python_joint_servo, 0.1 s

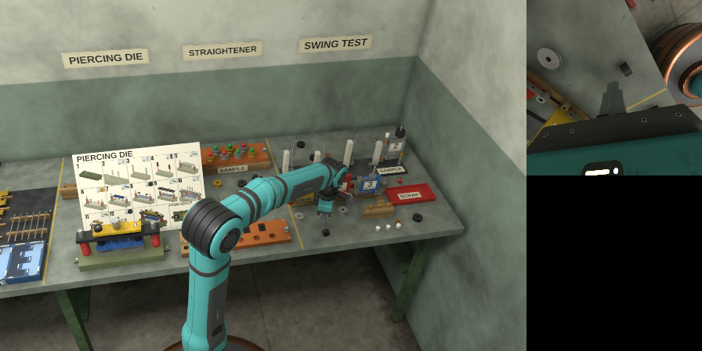R joints 49 1 111 0 68 -119, 446 -436 49, 0 0 -100, -94 33 0, 0. Base. Camera -685 -33 1300, 74 -12 -67, -13 -99 3
arm.servo_j([0.848, 0.013, 1.933, 0.003, 1.195, -2.085])
arm.gripper.move(0.000)
base.move(0.000, 0.000, 0.000)

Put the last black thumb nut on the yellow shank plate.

arm.servo_j([0.850, 0.016, 1.945, 0.003, 1.181, -2.087])
base.move(0.000, 0.000, -0.001)
